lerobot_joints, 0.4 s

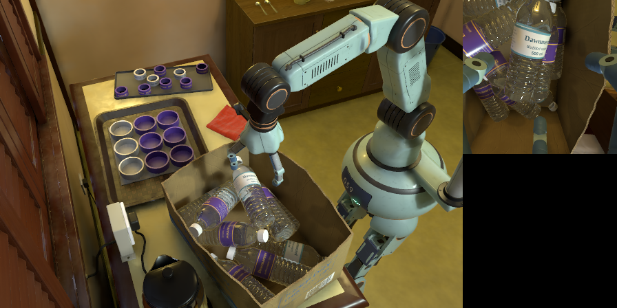R joints -8 17 80 -6 83 -151, 488 47 257, -6 -10 -99, -94 34 3, 106, tips 0 -61 146, 53 31 147, -53 31 147. Torso joints 316. Base. Camera 835 645 1021, -28 -62 -73, -91 41 0
{"j1.pos": -8.3, "j2.pos": 16.8, "j3.pos": 80.2, "j4.pos": -5.6, "j5.pos": 82.8, "j6.pos": -151.0, "grip.pos": 75, "thumb_x.pos": 0.0, "thumb_y.pos": -61.3, "thumb_z.pos": 146.5, "index_x.pos": 52.7, "index_y.pos": 30.7, "index_z.pos": 146.8, "middle_x.pos": -52.7, "middle_y.pos": 30.6, "middle_z.pos": 146.8, "t1.pos": 315.6, "forward.pos": 0.0, "left.pos": 0.0, "turn_left.pos": 0.0}

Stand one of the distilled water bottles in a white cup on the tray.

{"j1.pos": -6.7, "j2.pos": 16.4, "j3.pos": 85.6, "j4.pos": -1.7, "j5.pos": 75.9, "j6.pos": -167.0, "grip.pos": 75, "thumb_x.pos": 0.0, "thumb_y.pos": -61.5, "thumb_z.pos": 146.4, "index_x.pos": 53.0, "index_y.pos": 30.9, "index_z.pos": 146.8, "middle_x.pos": -53.0, "middle_y.pos": 30.9, "middle_z.pos": 146.8, "t1.pos": 315.6, "forward.pos": 0.0, "left.pos": 0.0, "turn_left.pos": 0.0}
